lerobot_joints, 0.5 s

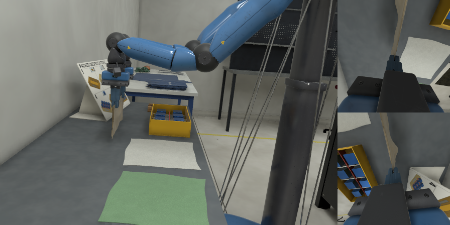R joints -13 38 61 0 -99 -79, 636 -85 952, -1 0 -100, 100 4 -1, 2. L joints -11 35 66 0 -101 -77, 629 105 952, 0 -1 -100, -100 -3 0, 2. Torso joints 762. Base. Camera 448 1120 1193, -2 -97 -25, -100 0 7
{"right_j1.pos": -13.0, "right_j2.pos": 37.9, "right_j3.pos": 61.2, "right_j4.pos": 0.3, "right_j5.pos": -99.5, "right_j6.pos": -79.1, "right_grip.pos": 3, "left_j1.pos": -11.5, "left_j2.pos": 35.4, "left_j3.pos": 65.7, "left_j4.pos": 0.2, "left_j5.pos": -101.1, "left_j6.pos": -76.7, "left_grip.pos": 2, "t1.pos": 762.1, "forward.pos": 0.0, "left.pos": 0.0, "turn_left.pos": 0.0}

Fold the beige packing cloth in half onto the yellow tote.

{"right_j1.pos": -10.0, "right_j2.pos": 31.0, "right_j3.pos": 76.3, "right_j4.pos": -0.3, "right_j5.pos": -104.5, "right_j6.pos": -81.8, "right_grip.pos": 0, "left_j1.pos": -16.0, "left_j2.pos": 32.1, "left_j3.pos": 74.4, "left_j4.pos": -0.9, "left_j5.pos": -103.5, "left_j6.pos": -72.9, "left_grip.pos": 0, "t1.pos": 762.2, "forward.pos": -0.4, "left.pos": -0.8, "turn_left.pos": 0.0}
